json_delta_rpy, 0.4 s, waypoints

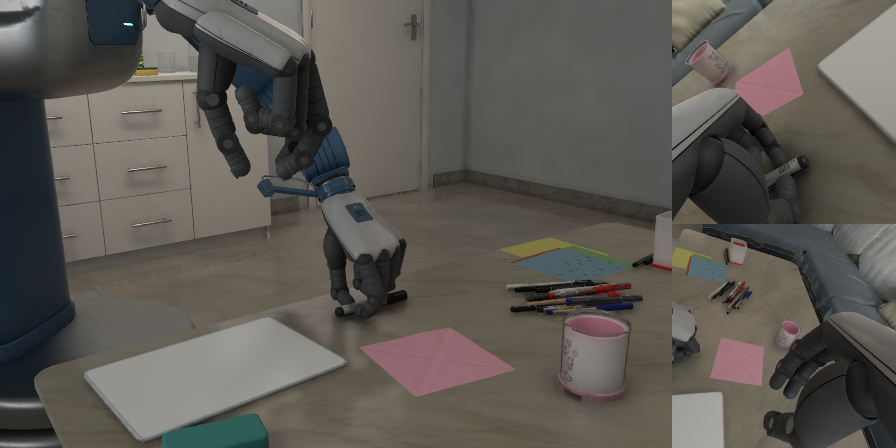R 607 -496 783, -5 17 -98, 96 29 0, 26, tips 21 43 177, 34 90 178, 9 90 178, -14 57 94, -30 55 85. L 655 -194 478, -1 0 -100, -73 68 1, 0, tips 24 -50 154, 26 -81 156, 9 -61 93, -14 -58 83, -30 -58 75. Camera 825 -1174 898, -19 95 -26, 98 19 -2

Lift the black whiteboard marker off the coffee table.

{"right": {"position": {"x": 0.9, "y": 0.8, "z": -0.6}, "rotation": {"roll": 0.2, "pitch": 0.0, "yaw": 0.5}, "thumb": {"thumb_x": 0.1, "thumb_y": -0.2, "thumb_z": 0.0}, "index": {"index_x": -0.4, "index_y": -0.3, "index_z": 0.7}, "middle": {"middle_x": 0.3, "middle_y": -0.5, "middle_z": 0.3}, "ring": {"ring_x": -0.1, "ring_y": -0.1, "ring_z": 0.1}, "little": {"little_x": 0.4, "little_y": 0.0, "little_z": 0.1}}, "left": {"position": {"x": 0.1, "y": 0.3, "z": 4.4}, "thumb": {"thumb_x": 1.6, "thumb_y": -13.3, "thumb_z": -5.5}, "index": {"index_x": 2.2, "index_y": 13.0, "index_z": -6.5}, "middle": {"middle_x": 0.0, "middle_y": -1.0, "middle_z": -3.5}, "ring": {"ring_x": 0.0, "ring_y": -2.1, "ring_z": -2.5}, "little": {"little_x": 0.0, "little_y": -1.0, "little_z": -2.2}}}
